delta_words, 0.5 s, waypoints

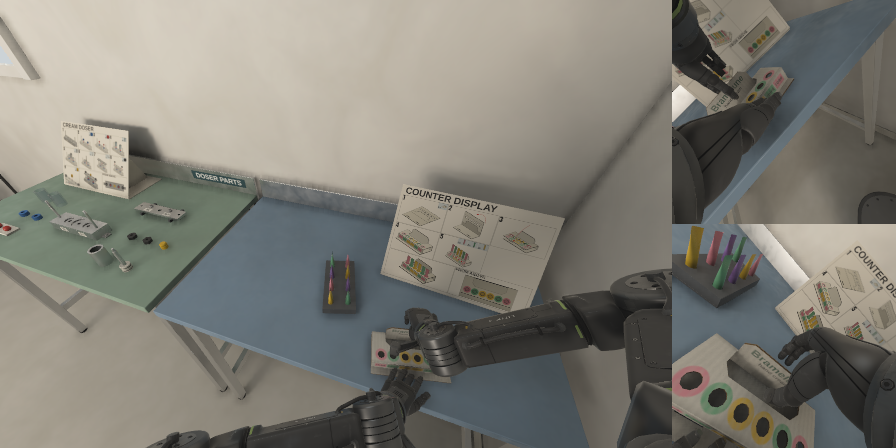R 188 633 325, 1 99 10, 10 -10 99, 42, tips 13 11 104, 20 67 105, 5 66 105, -8 33 55, -18 33 50. L 144 686 167, 8 99 -9, -57 -3 -82, 20, tips 46 -87 62, 23 -121 81, 2 -120 94, -14 -119 84, -33 -103 71. Base. Camera 691, 0 65 76, 100 0 0

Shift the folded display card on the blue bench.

R up 2 away 3 tipnear 2 close 10t500507500i500493499m500493499r500501499l500500499 L left 68 up 48 near 21 tipnear 1 tipleft 1 open 2i500500500m501496496r500497497l500500500 B500500500
